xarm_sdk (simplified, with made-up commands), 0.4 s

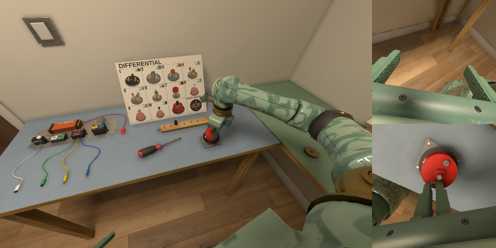R 449 -321 881, 1 1 -100, 50 -86 0, 8. L 290 134 698, 45 -73 -52, -82 -57 9, 110. Base. Camera 160 -37 1324, 63 -32 -71, -45 -89 0
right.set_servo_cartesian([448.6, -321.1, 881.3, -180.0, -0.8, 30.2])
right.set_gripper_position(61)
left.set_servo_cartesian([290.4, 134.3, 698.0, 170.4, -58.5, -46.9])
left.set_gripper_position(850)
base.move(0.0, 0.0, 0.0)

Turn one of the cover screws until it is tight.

right.set_servo_cartesian([448.6, -315.6, 881.8, -179.6, -0.1, -23.3])
right.set_gripper_position(46)
left.set_servo_cartesian([290.2, 134.3, 698.0, 170.4, -58.5, -47.0])
base.move(0.2, 0.1, 0.0)
